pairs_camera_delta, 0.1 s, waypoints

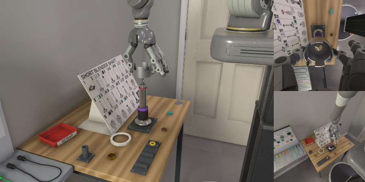R 26 -96 938, 4 93 37, 89 14 -43, 73, tips 0 -52 176, 30 95 176, 0 44 176, -30 103 174. Base. Camera 1326, -1 -93 -38

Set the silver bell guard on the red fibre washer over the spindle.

position x=+2 y=+30 z=+13 rotation rx=-0.1 ry=+0.0 rz=+0.1 grip=-14 thumb thumb_x=+0 thumb_y=+21 thumb_z=-3 middle middle_x=+0 middle_y=-30 middle_z=-9 ring ring_x=+0 ring_y=+6 ring_z=-4 | base forward=+0 left=+0 turn_left=+0.0
